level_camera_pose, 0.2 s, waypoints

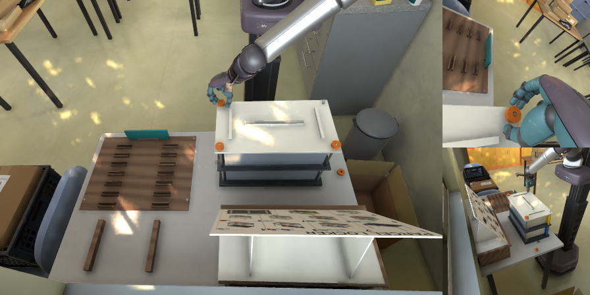R -39 662 664, 1 100 0, -86 1 51, 32, tips 15 23 124, 24 70 125, 7 71 126, -10 41 66, -22 39 59. Base. Camera 917, -5 82 57, 100 6 0
R490665416501600500414501551032t500500500i500500500m500500500r500500500l500500500 B500500500

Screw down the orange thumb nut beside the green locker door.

R490665417500600500400500500033i500501500m500501500r500499500
